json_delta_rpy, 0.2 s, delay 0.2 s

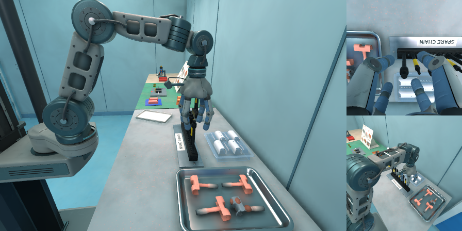R 591 -55 178, 0 0 -100, 74 67 0, 54, tips 0 -39 165, 49 0 166, 0 34 164, -49 0 166. Base. Camera 446 -592 435, 11 91 -40, 99 -12 0

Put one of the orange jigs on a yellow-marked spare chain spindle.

{"arm": {"grip": 1.00, "thumb": {"thumb_x": 0.0, "thumb_y": -7.7, "thumb_z": -2.5}, "index": {"index_x": 1.4, "index_y": 0.0, "index_z": -1.5}, "middle": {"middle_x": 0.0, "middle_y": 7.6, "middle_z": -3.6}, "ring": {"ring_x": -1.1, "ring_y": 0.0, "ring_z": -1.6}}}
